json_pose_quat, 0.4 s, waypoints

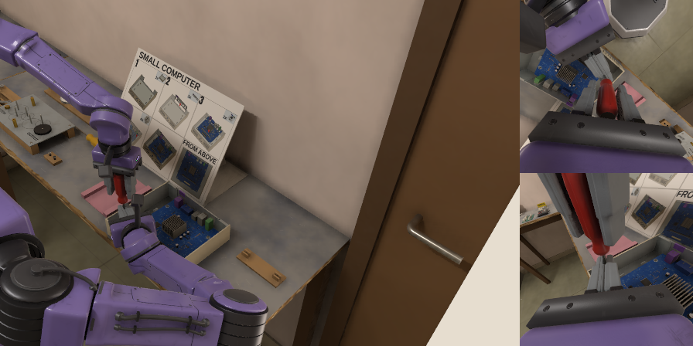R 414 44 89, 40 86 -31, 91 -42 0, 5. L 415 47 158, -1 0 -100, -49 87 0, 38. Base. Camera -56 -701 974, 60 45 -66, 65 -75 8
{"right": {"position": [0.414, 0.044, 0.089], "rotation": [0.317, -0.682, -0.437, -0.493], "gripper": 0.005}, "left": {"position": [0.415, 0.047, 0.158], "rotation": [0.003, 0.251, -0.968, -0.001], "gripper": 0.038}, "base": [0.000, 0.000, 0.000]}

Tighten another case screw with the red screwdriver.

{"right": {"position": [0.414, 0.045, 0.089], "rotation": [0.318, -0.682, -0.437, -0.492], "gripper": 0.006}, "left": {"position": [0.414, 0.046, 0.158], "rotation": [0.003, 0.719, -0.695, 0.000]}}
